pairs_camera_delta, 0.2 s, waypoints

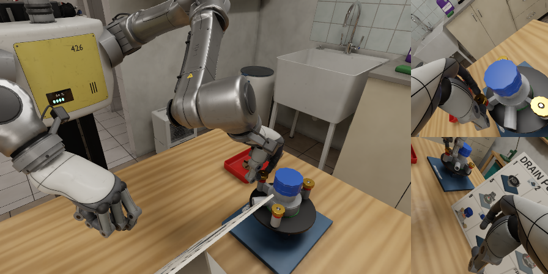R -164 149 411, 0 85 53, 97 14 -22, 23, tips 15 24 122, 17 78 124, 7 47 80, -11 44 71. L 128 86 542, 0 84 54, -75 35 -56, 10, tips 17 -33 122, 18 -70 124, 7 -48 72, -11 -45 63. Base. Camera 477, 0 -85 -53

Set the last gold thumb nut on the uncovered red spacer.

R: position x=+0 y=+0 z=+0 grip=-1 thumb thumb_x=+0 thumb_y=+0 thumb_z=+0 index index_x=+0 index_y=+0 index_z=+0 middle middle_x=+0 middle_y=+0 middle_z=+0 ring ring_x=+0 ring_y=+0 ring_z=+0 | L: position x=+0 y=+0 z=+0 grip=+2 thumb thumb_x=+0 thumb_y=+1 thumb_z=+0 index index_x=+0 index_y=-2 index_z=+0 middle middle_x=+0 middle_y=+0 middle_z=+0 ring ring_x=+0 ring_y=+0 ring_z=+0 | base forward=+0 left=+0 turn_left=+0.0
